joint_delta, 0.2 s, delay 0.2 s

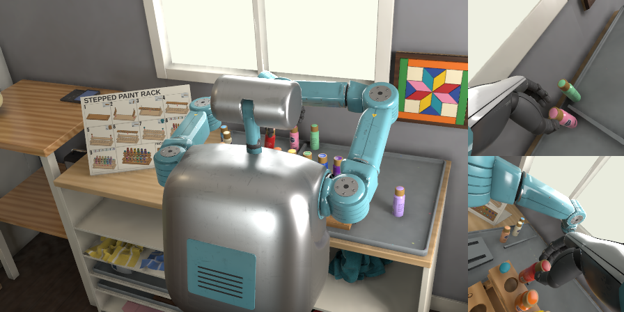R joints 126 8 -89 103 74 -72 83, 485 106 243, -1 15 -99, 93 36 5, 21, tips 15 29 124, 24 64 125, 6 66 125. L joints 104 16 -87 47 80 -56 13, 752 124 128, -1 0 -100, -94 35 1, 39, tips 15 -20 125, 24 -74 125, 6 -74 125. Torso joints 178. Base. Camera -887 -479 1082, 75 40 -53, 41 -91 -10

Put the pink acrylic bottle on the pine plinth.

R507481487549474494594485t501510497i499496499m500494498 L500501499502499501502501t500500500i500500500m500500500 B500500500
